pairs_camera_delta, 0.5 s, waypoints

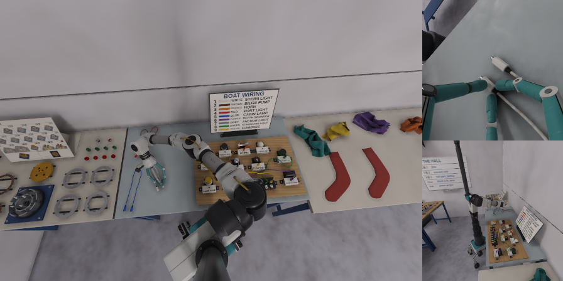R -318 274 1094, 34 86 39, -38 -25 89, 14, tips 0 -15 200, 10 5 201, -12 5 200. Base. Camera 1099, 0 -46 -89

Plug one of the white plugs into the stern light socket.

position x=+1 y=+0 z=+2 rotation rx=+0.2 ry=+0.0 rz=+0.0 grip=-14 thumb thumb_x=+0 thumb_y=+0 thumb_z=+0 index index_x=-14 index_y=-5 index_z=-6 middle middle_x=+17 middle_y=-6 middle_z=-6 | base forward=+0 left=+0 turn_left=+0.0
